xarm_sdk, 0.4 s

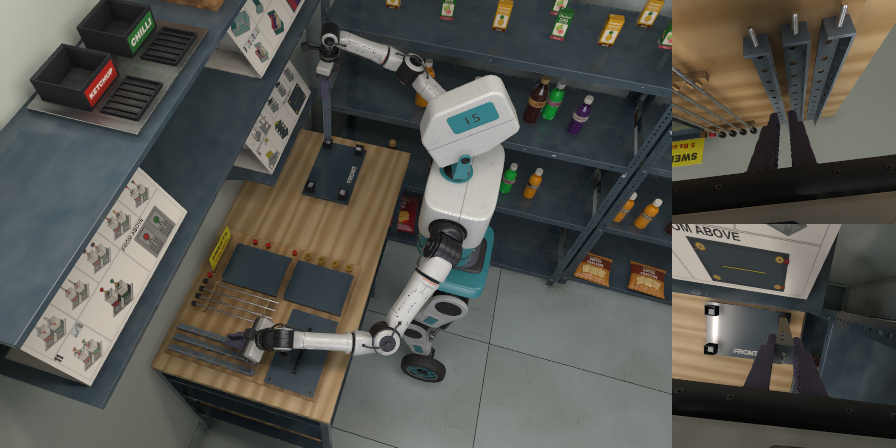R 601 -333 318, 9 0 -100, 1 -100 1, 24. L 628 593 70, 77 -1 -64, 1 100 0, 14. Base. Camera 97 1101 1727, 17 -52 -83, -95 -30 -1
right.set_servo_cartesian([601.3, -332.7, 318.0, 179.7, -5.0, 0.7])
right.set_gripper_position(158)
left.set_servo_cartesian([627.7, 592.6, 69.9, 179.9, 50.1, 179.3])
left.set_gripper_position(92)
base.move(0.0, 0.0, 0.0)

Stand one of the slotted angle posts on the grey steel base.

right.set_servo_cartesian([601.4, -332.7, 293.5, 179.7, -5.0, 0.7])
right.set_gripper_position(0)
left.set_servo_cartesian([627.5, 592.7, 70.0, 179.9, 50.1, 179.3])
